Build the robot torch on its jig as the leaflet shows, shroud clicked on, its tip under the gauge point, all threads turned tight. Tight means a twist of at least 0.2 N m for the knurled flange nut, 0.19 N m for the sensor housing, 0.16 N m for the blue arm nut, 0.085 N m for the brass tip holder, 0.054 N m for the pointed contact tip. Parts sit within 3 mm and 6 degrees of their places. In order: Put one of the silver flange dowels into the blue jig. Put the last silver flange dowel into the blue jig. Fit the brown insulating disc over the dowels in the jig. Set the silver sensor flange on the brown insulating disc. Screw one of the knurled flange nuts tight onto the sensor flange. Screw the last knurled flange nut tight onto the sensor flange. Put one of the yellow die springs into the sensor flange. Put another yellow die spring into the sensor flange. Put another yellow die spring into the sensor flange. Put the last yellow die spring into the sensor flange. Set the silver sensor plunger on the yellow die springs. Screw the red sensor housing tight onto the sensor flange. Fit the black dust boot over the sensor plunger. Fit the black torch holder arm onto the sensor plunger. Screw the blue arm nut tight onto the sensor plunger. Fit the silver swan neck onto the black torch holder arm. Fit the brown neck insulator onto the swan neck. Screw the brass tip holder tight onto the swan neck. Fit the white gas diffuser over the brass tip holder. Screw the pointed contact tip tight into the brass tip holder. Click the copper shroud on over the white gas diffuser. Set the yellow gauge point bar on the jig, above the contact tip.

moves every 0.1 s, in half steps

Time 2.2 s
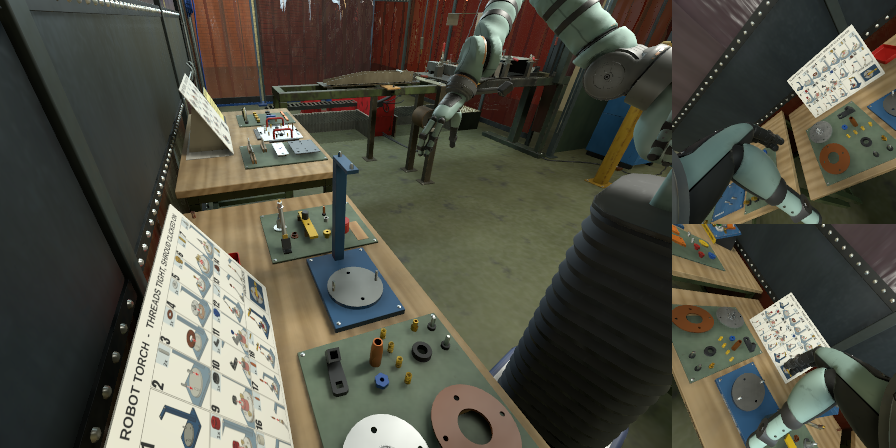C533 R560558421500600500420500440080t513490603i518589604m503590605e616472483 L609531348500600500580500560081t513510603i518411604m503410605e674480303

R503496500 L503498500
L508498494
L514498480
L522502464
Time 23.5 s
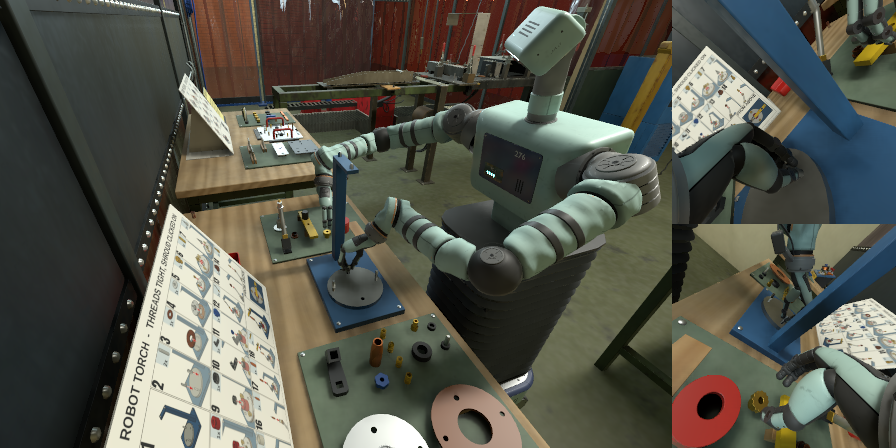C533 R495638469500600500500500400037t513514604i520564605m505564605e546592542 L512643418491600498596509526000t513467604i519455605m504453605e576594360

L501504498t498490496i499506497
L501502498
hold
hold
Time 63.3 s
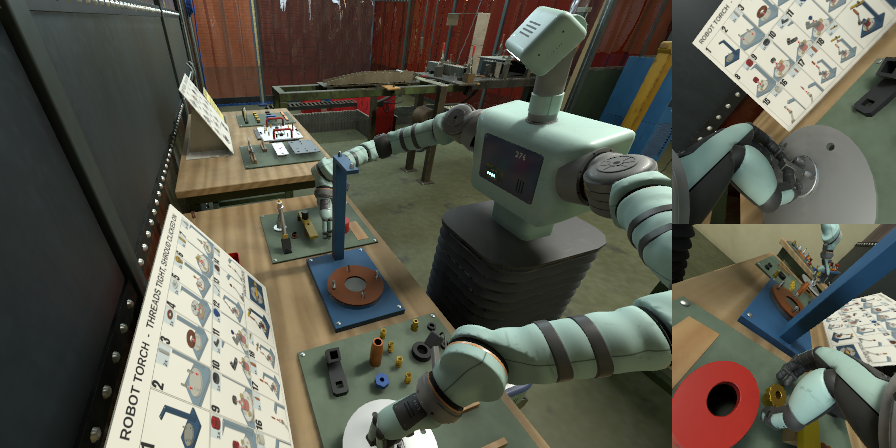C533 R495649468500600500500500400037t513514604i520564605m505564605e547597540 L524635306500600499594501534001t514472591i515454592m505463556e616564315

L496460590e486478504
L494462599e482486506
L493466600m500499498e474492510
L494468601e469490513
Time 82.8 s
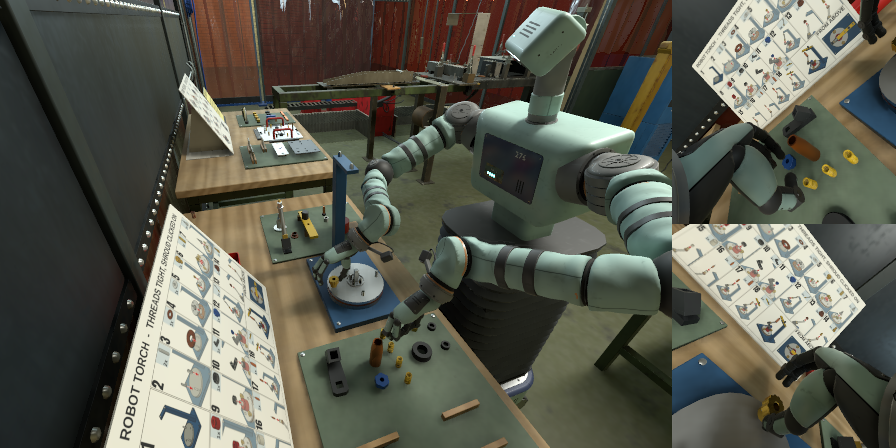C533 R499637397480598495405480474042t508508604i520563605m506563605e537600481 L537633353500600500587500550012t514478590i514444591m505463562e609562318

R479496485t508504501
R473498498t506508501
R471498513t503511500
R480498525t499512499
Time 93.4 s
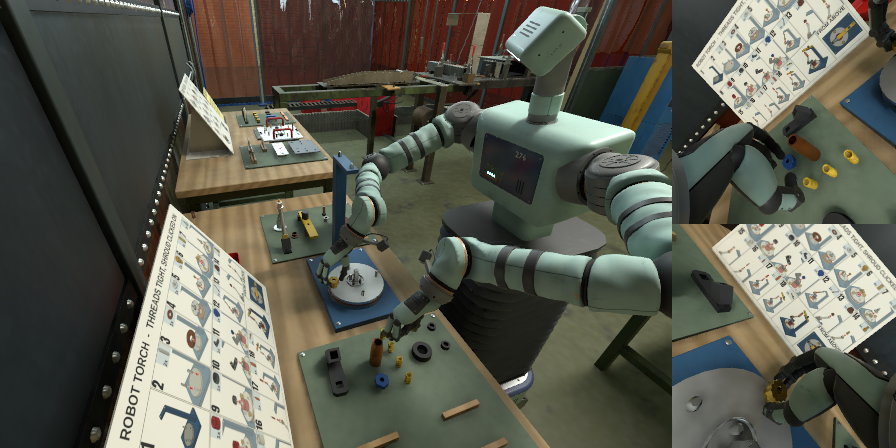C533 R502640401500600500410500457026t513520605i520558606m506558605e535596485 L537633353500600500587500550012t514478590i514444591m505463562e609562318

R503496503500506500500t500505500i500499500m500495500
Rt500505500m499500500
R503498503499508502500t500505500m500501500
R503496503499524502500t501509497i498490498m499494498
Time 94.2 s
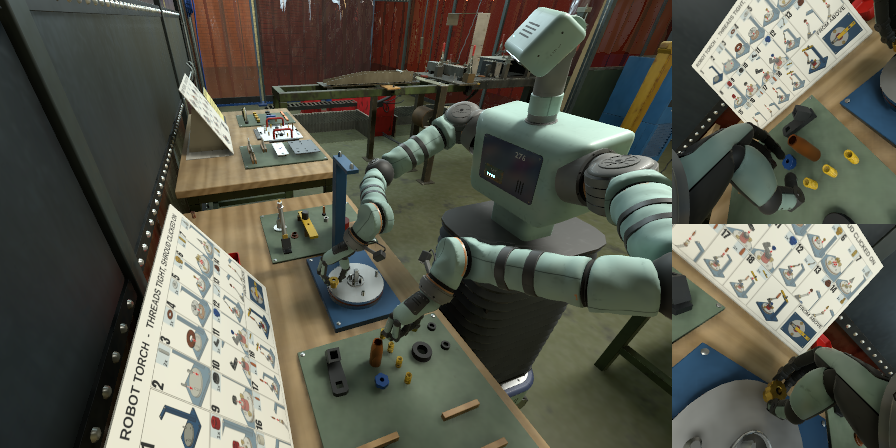C533 R502640401500600500400500496016t511525604i521554605m505553604e538598476 L537634353500600500587500550012t514478590i514444591m505463562e609562318

R503496503500552500500t506528487m500487494
R503496503500552500500
R503496503502552501500
R502496501502550501500e524484445
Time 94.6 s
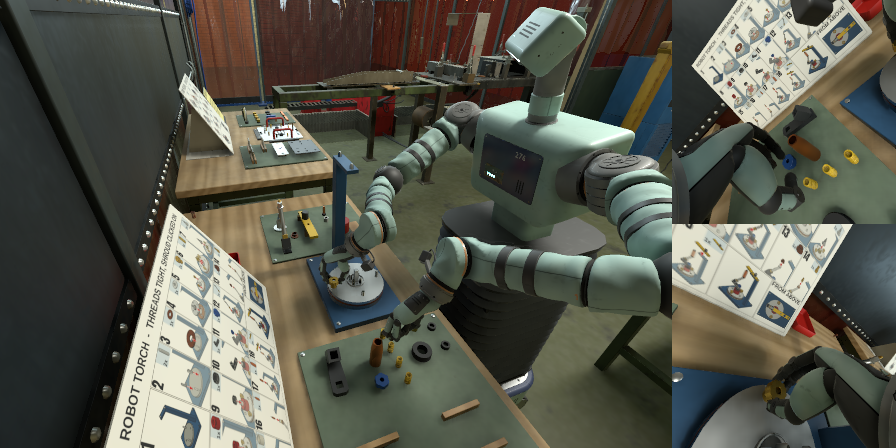C533 R502640401500600500406500535016t511525604i521554605m506553604e543599465 L537633353500600500587500550012t514478590i514444591m505463562e609562318

R502496501500550500500
R502496501500552500500
R503496503500548500500e520466447
R502496504500530500500
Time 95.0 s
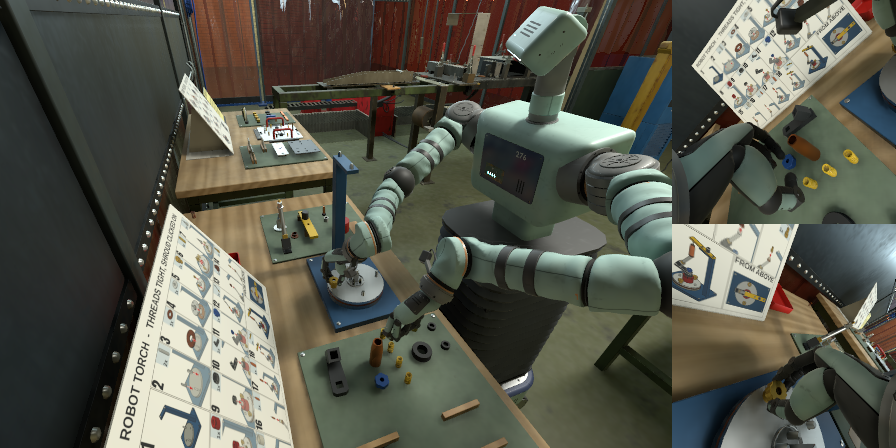C533 R502640401500600500426500567016t511525604i521554605m506553604e548594454 L537633353500600500587500550012t514478590i514444591m505463562e609562318

hold
Rt507529487
hold
Rt506523492i497487496m499490496
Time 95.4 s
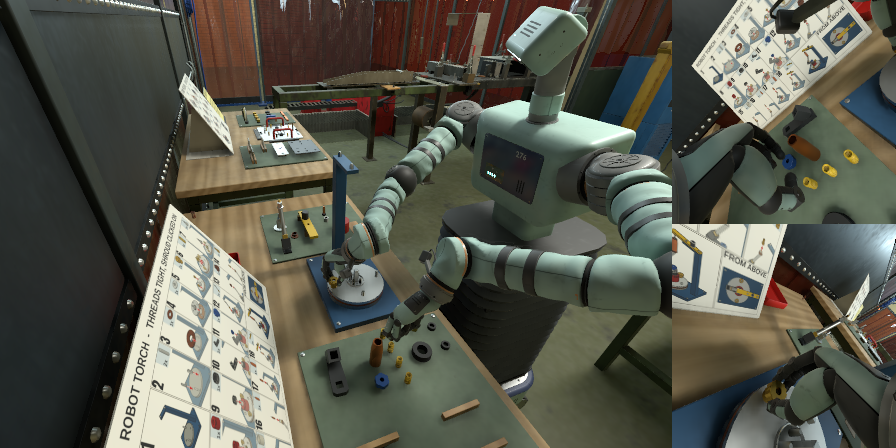C533 R502640401500600500429500571016t511525604i521554605m506553604e549593453 L537633353500600500587500550012t514478590i514444591m505463562e609562318

R502496504500498500500t502508498i499496499m500497499
R502496504500494500500t499500500i500501500m500501500
R503496503500492500500t499499500i500501500m500501500e488496508
R503496503500484500500t499499500i500502500m500502500e482496519
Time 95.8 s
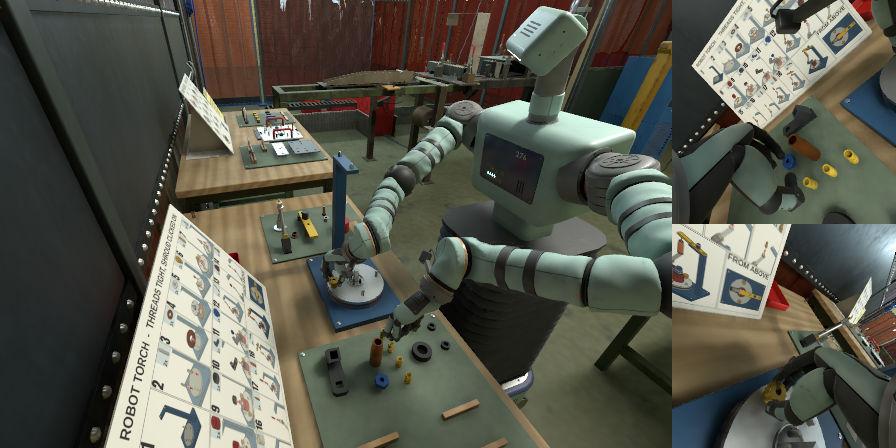C533 R502640400500600500427500568020t511523604i522556606m506555605e547593454 L537634353500600500587500550012t514478590i514444591m505463562e609562318

R500496503500450500500t500498500i500502500m500502500
R502496504500416500500t500495500i500505500m500506500
R503496505498400499500t501494500i499505500m500507500
R502498504498396499500t501496500
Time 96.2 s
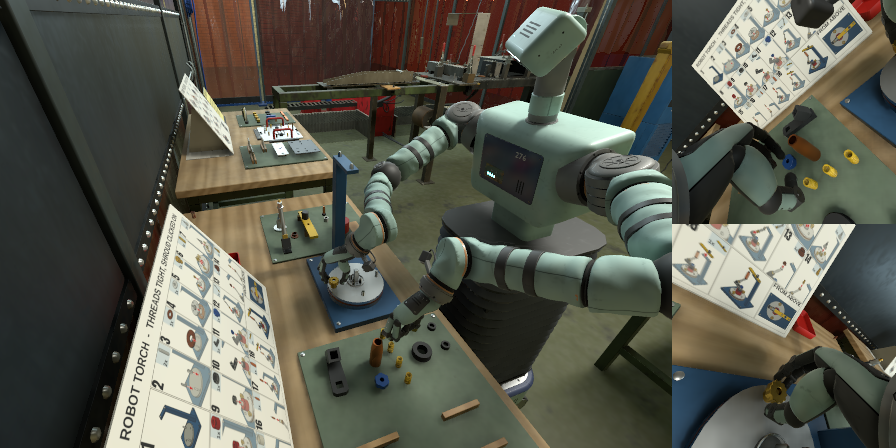C533 R502640401500600500402500519028t511519604i521560606m506560605e539596470 L537633353500600500587500550012t514478590i514444591m505463562e609562318

R500498503498396499500t502499500m500501500
R503496503498404499500t501500500
R500494503497440500500
hold
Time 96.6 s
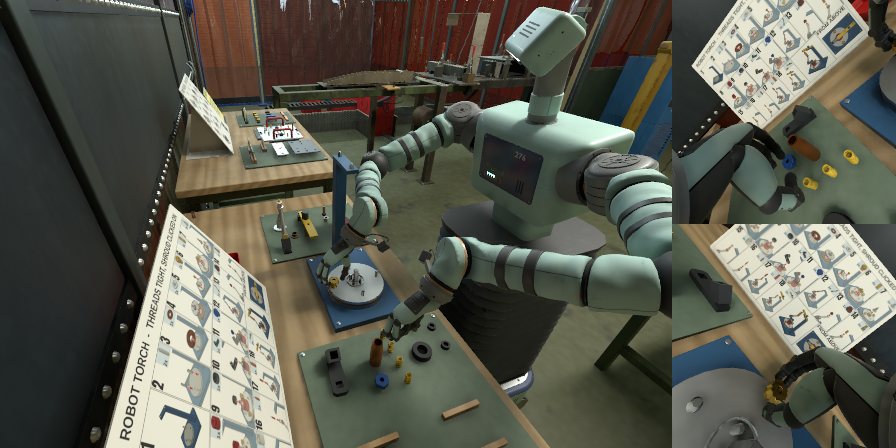C533 R502640401500600500410500456031t512517604i520562606m506561605e533595486 L537633353500600500587500550012t514478590i514444591m505463562e609562318

hold
hold
R502496501500502500500t500503500i500496499m499498500
R503496503500504500500t500505500i500493499m499496500
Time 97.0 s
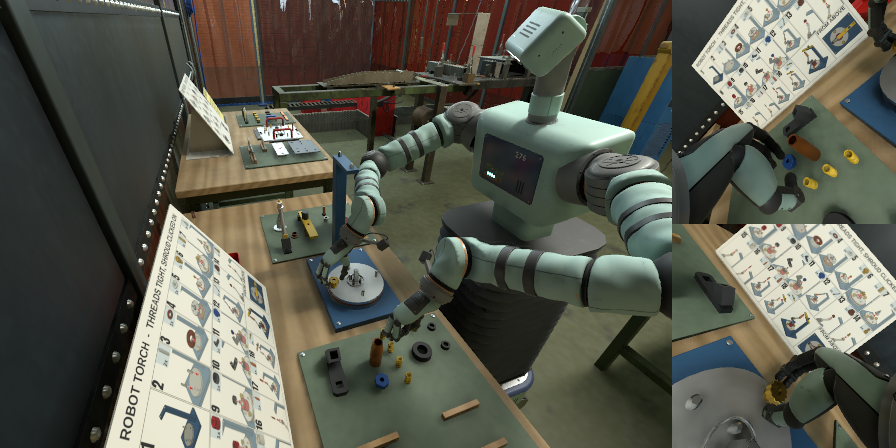C533 R502640401500600500411500455031t512517604i520561606m506561605e533595486 L537634353500600500587500550012t514478590i514444591m505463562e609562318

R503498503500504500500i500494500m500496500
R502498501500504500500t500504500i499500500m500496500
R502496501500504500500t500504500m500501500
R503496503500508500500t500504500m500501500
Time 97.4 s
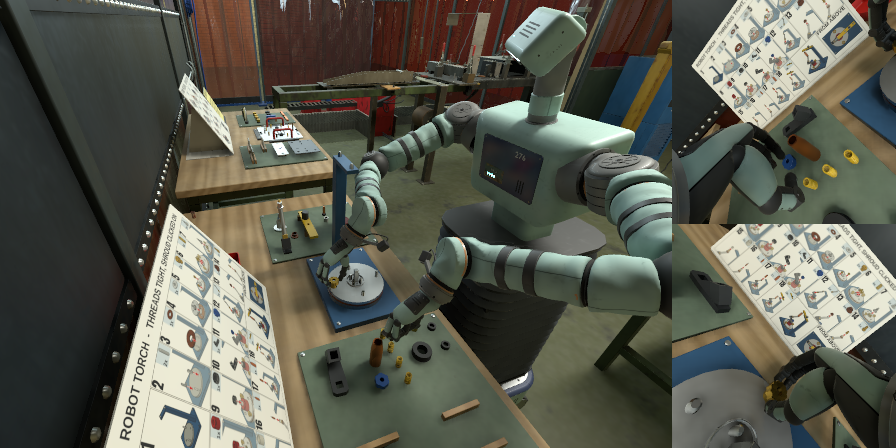C533 R502640401500600500409500458022t512523604i520558605m505558605e534595485 L537634353500600500587500550012t514478590i514444591m505463562e609562318

R502496504500526500500t500504500i500501500
R500498503500544500500t501503499i500498499m500497499
R502498501500550500500t502515495i499492498m500492497
R502496501500552500500t503525489i499487496m499487495e514502455
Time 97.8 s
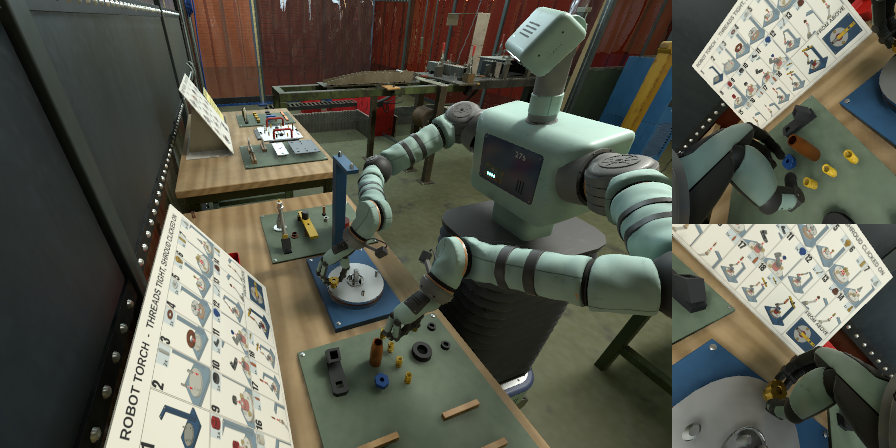C533 R502640401501600500401501485019t512526604i520558605m505556604e536597479 L537633353500600500587500550012t514478590i514444591m505463562e609562318

R502496501502552501500t504528487i498486496m499488495
R502496501502552501500i498486496
R500494500499552502500i498486496
R499494502499552502500
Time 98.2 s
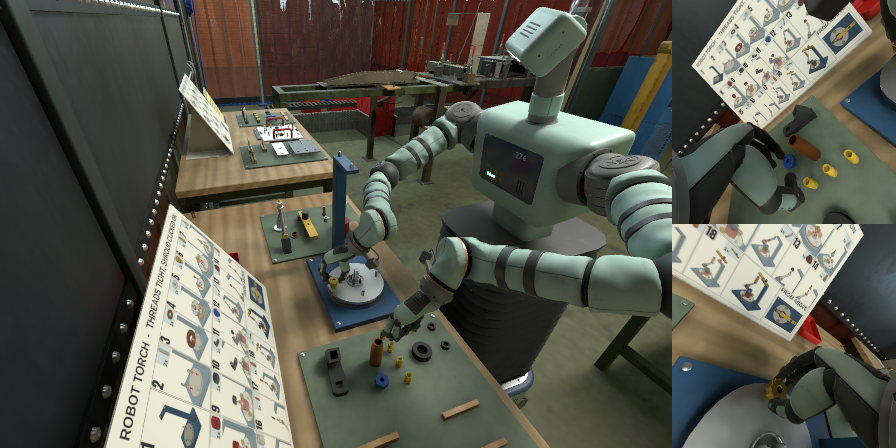C533 R502640400501600499403501525015t510527603i520556605m504554604e540597469 L537633353500600500587500550012t514478590i514444591m505463562e609562318

R500496503502552501500t506526488
R499494504502552501500
R499494504500554500500
R499496504500550500500e522462445
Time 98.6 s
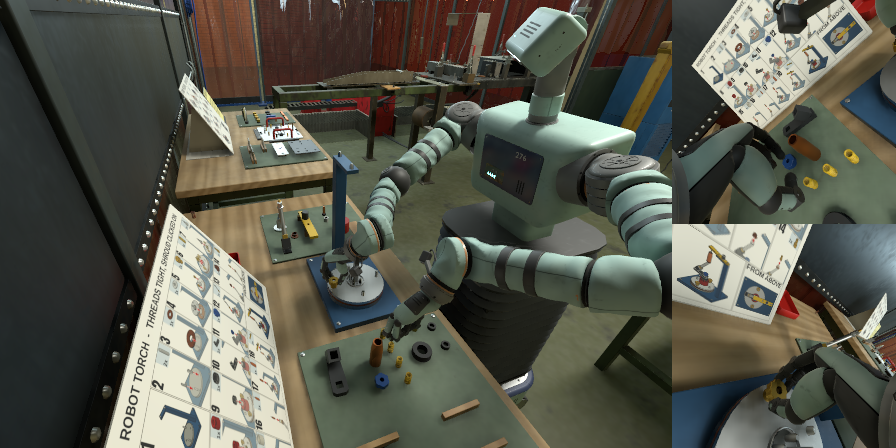C533 R502640400501600499421501561015t510527604i520556605m504554604e546596457 L537634353500600500587500550012t514478590i514444591m505463562e609562318

R499496504502530501500t508527487m500490496
R501494506
hold
hold
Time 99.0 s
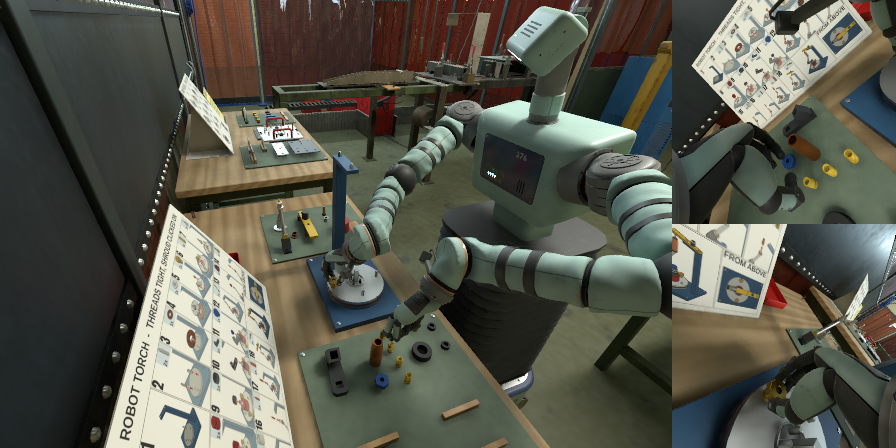C533 R502640400500600500429500571015t511527604i520556605m504554604e548592453 L537634353500600500587500550012t514478590i514444591m505463562e609562318

R502496504
hold
hold
hold
R502496504
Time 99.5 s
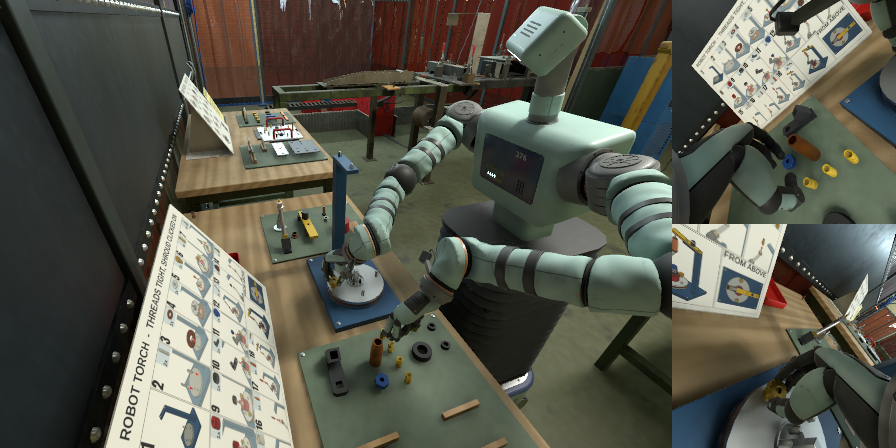C533 R502640400500600500429500571015t511527604i520556605m504554604e548592453 L537633353500600500587500550012t514478590i514444591m505463562e609562318

hold
hold
Rt506527488i497485495
Rt506526489i498486495
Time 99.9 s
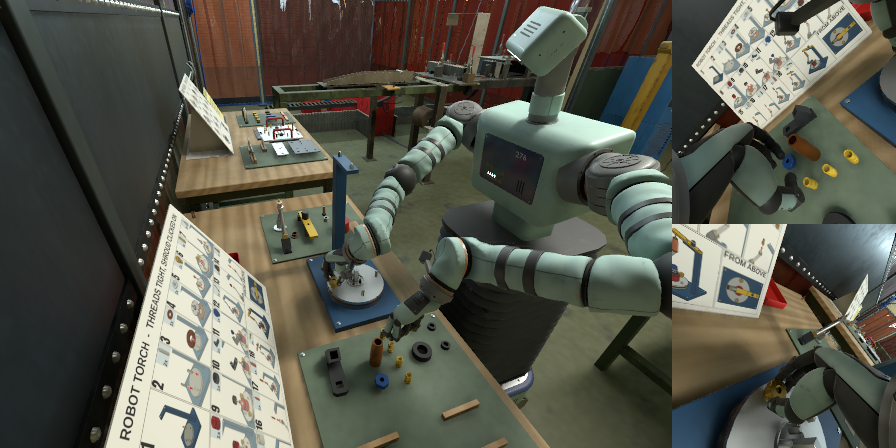C533 R502640400500600500429500571015t512527604i520556605m504554604e548592453 L537633353500600500587500550012t514478590i514444591m505463562e609562318

R502496504500498500500t503513496i499493498m500496498
R499496504500496500500t500500499i501500500m500501500
R499496504498492499500t500499500i500501500
R501496506498490499500t500499500i500502500m500502500
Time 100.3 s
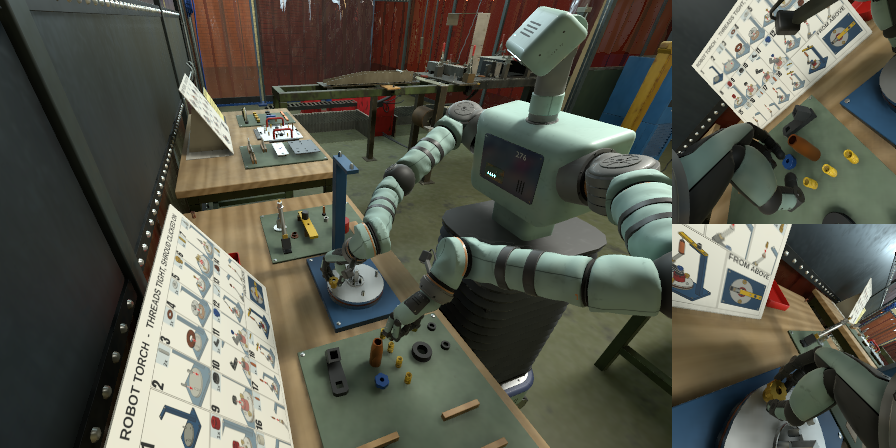C533 R502640400501600500426500568020t511524604i520557605m504555604e547593454 L537633353500600500587500550012t514478590i514444591m505463562e609562318

R499496504499464502500t500499500i500502500m500502500
R500494503499426502500t500498500i500504500m500504500
R502496504500404500500t501494500m500505501
R503498505500398500500t501494500i500502500m501505501e453496596
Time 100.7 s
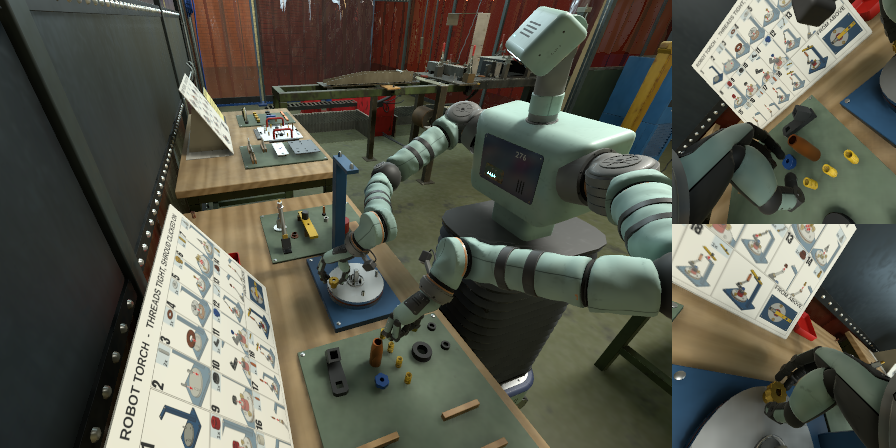C533 R501640400500600500404500527026t512521604i520561605m504558604e541597468 L537634353500600500587500550012t514478590i514444591m505463562e609562318

R503498505498396499500t501495500m501503501
R503498503500396497500t501498500
R503496503498424499500t500500501
R500494503497466500500
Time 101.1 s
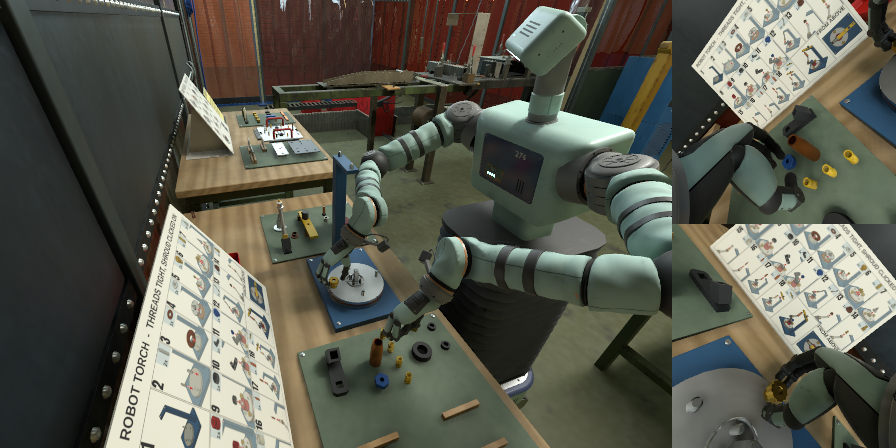C533 R502640401500600500410500456032t513517604i520561605m505561605e534594485 L537633353500600500587500550012t514478590i514444591m505463562e609562318

Rt500501500
hold
Rt500502499
Rt500505500i500496500m500495500
R503496503500502500500t500504500
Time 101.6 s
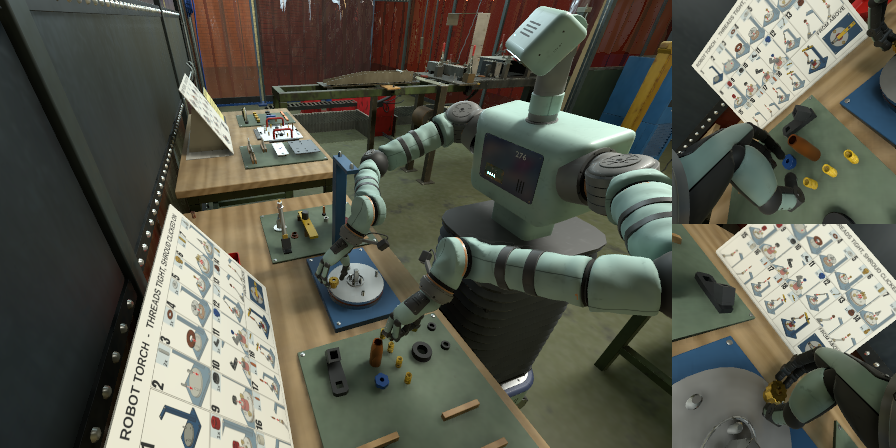C533 R502640401500600500411500455029t513519604i520561605m505561605e533594486 L537633353500600500587500550012t514478590i514444591m505463562e609562318

R502496501500504500500t500504500i500496500
R502498501500506500500t500504500i500496500m500495500
Ri500496500m500501500
R503496503500504500500t500504500i500501500m500501500
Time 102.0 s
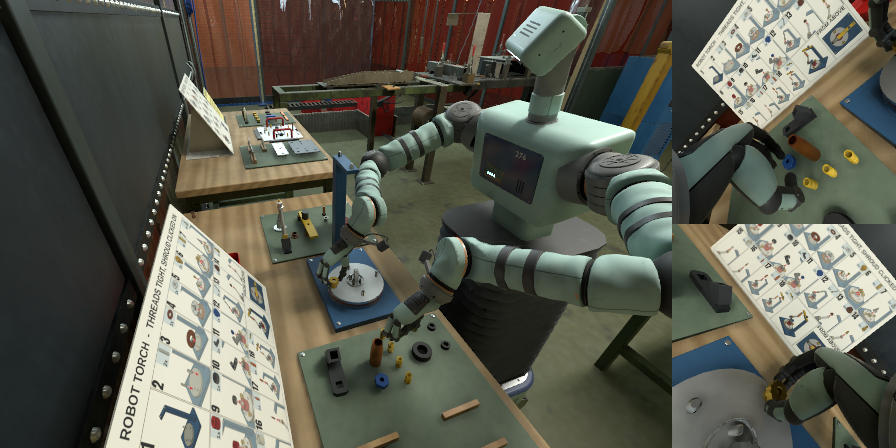C533 R502640401500600500409500458021t513523604i521557605m505556605e534594485 L537634353500600500587500550012t514478590i514444591m505463562e609562318

R503496503500518500500t500505498i499497499m500496498
R502496501500538500500t501515495i498492498m500490497
R502498501500548500500t502519493i498488497m500487496e510502459
R503496503500552500500t503520493
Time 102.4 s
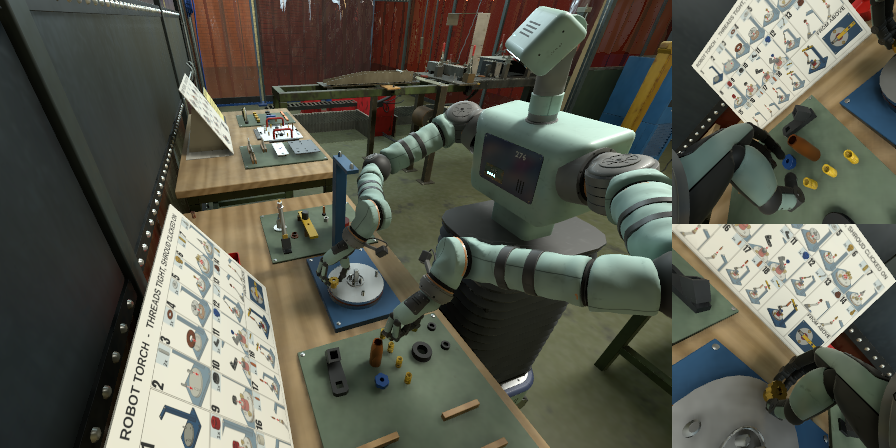C533 R502640401500600500402500481018t512525604i520556605m505556605e535595480 L537634353500600500587500550012t514478590i514444591m505463562e609562318

R502496504500552500500t503522491i498488496m499487495
R502496504500552500500t503525490i498487496m499486494
R503496503502552501500t503526488i498486495
R503496503502552501500
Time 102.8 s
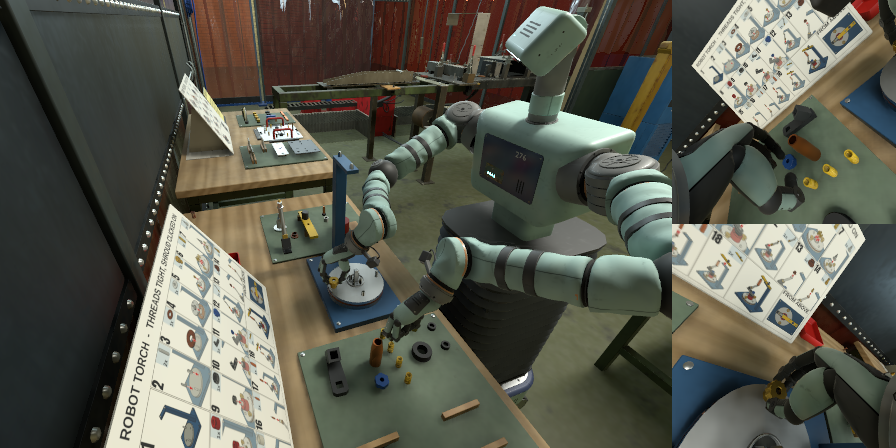C533 R502640400500600500402500521017t513525604i521555605m505554605e539597470 L537633353500600500587500550012t514478590i514444591m505463562e609562318

R502496504500552500500
R500496503500552500500
R500496503500552500500
R502496504500552500500
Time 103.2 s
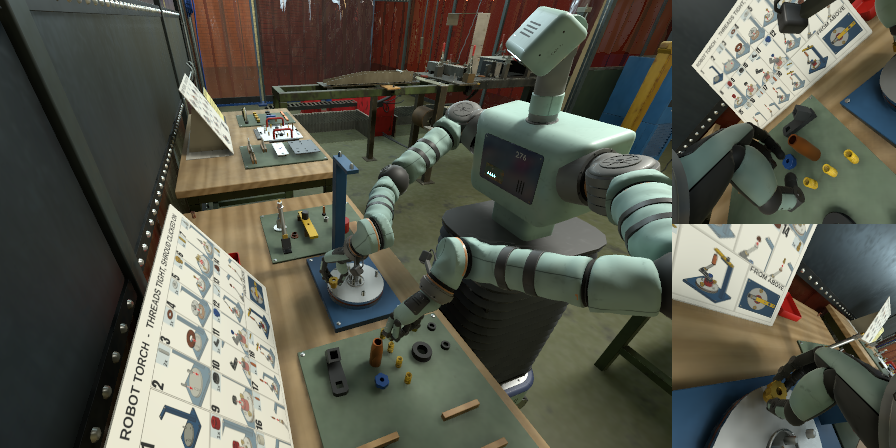C533 R502640400501600500419501558016t512525603i521554605m505554605e546595458 L537633353500600500587500550012t514478590i514444591m505463562e609562318

R502496504502536501500
R502496504502514501500
hold
Rt505523491i497489496m500489495
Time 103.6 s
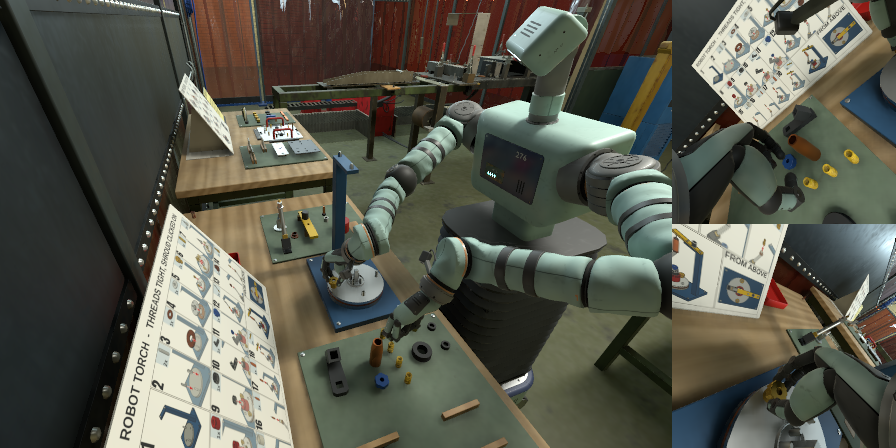C533 R502640400501600500429500571016t511525603i521554605m505554605e548592453 L537634353500600500587500550012t514478590i514444591m505463562e609562318

Rt505519493i497491497m500491496
Rt502509498i499496499m500496499
R503496505499496502500t499500500i501500500m499500500
R503496505499492502500t499500500i501501500m500501500e491500511
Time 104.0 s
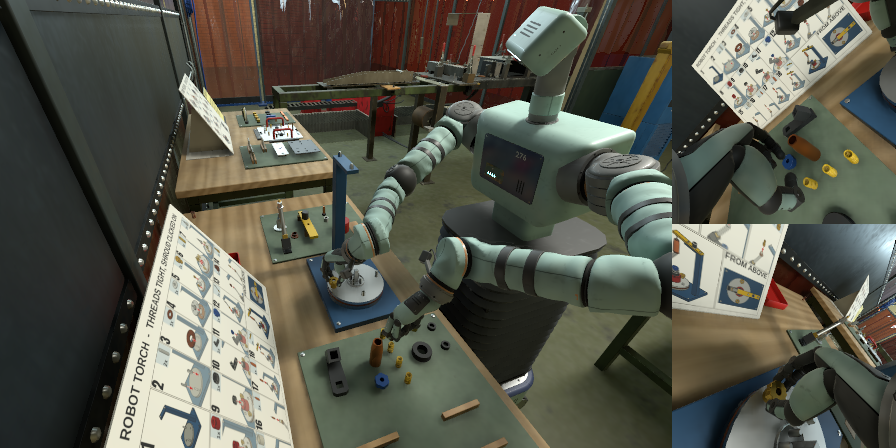C533 R502640400500600500429500570018t512524604i521555605m505555605e548593453 L537633353500600500587500550012t514478590i514444591m505463562e609562318

R502496504500490500500t499499500i500502500m500502500
R502496504498464499500t500499499i500502500m500502500
R502496504498426499500t500498499i500503500m500503500
R502496504500404500500t500495500i499504500m500505500
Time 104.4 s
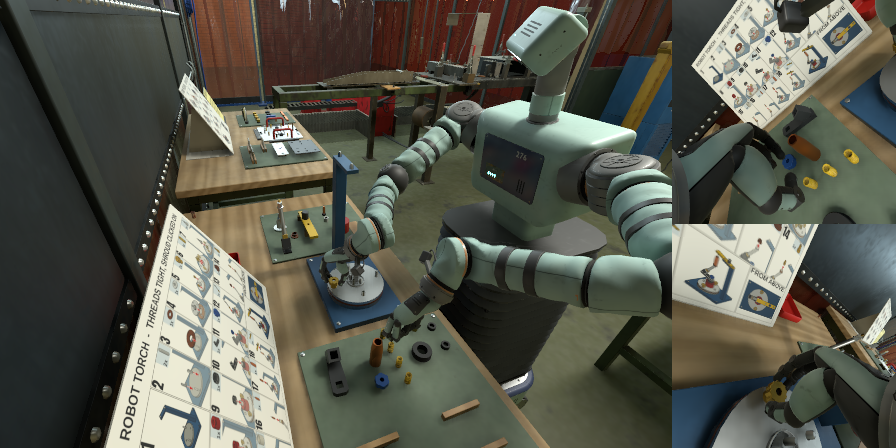C533 R502640400500600500411500545023t512521604i522557605m505557605e543596463 L537634353500600500587500550012t514478590i514444591m505463562e609562318

R502498504500398500500t501495500m500504500e451498594
R502498504500396500500t501497501
R503496503498396499500i499501500
R503494503498424499500
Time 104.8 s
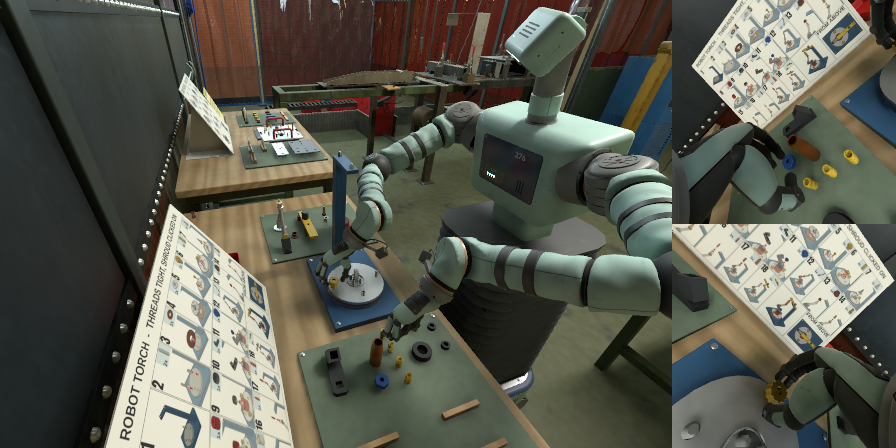C533 R502640401500600501405500469031t513517604i521561605m505561605e534595483 L537633353500600500587500550012t514478590i514444591m505463562e609562318

R502494504498466499500
R502496501
hold
hold
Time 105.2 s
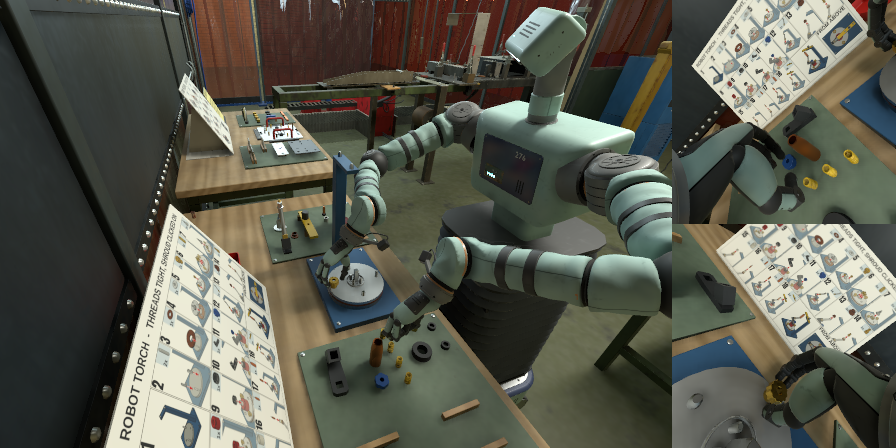C533 R502640401500600500411500455031t513517604i520561605m505561605e533594486 L537633353500600500587500550012t514478590i514444591m505463562e609562318

hold
Rt500504500i500498500m501497500
R500496503499504502500t500505500i500496500m501495500
Rt500505500
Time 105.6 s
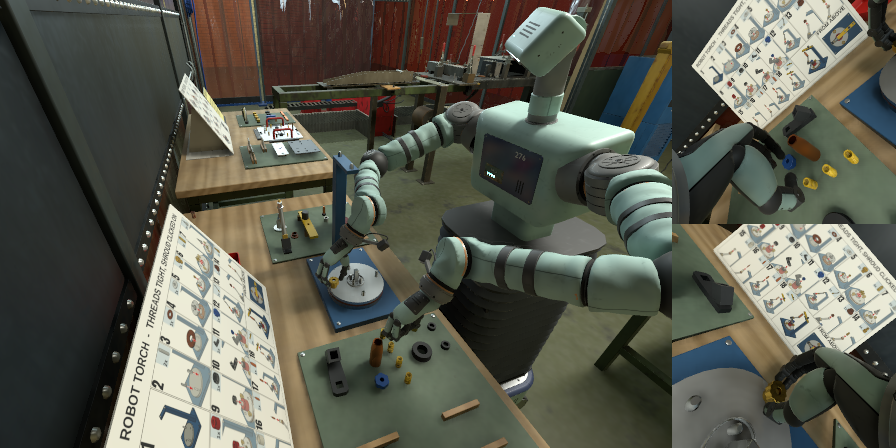C533 R502640401500600500410500456026t513520604i520559605m506559605e533594486 L537633353500600500587500550012t514478590i514444591m505463562e609562318

R503498503500504500500t500504500i500496500m500495500
R503498503500506500500t500504500i500496500m500495500
R503496503500508500500t500504500i500501500m499500500
R503496503500524500500t500504499i499499500m500497499
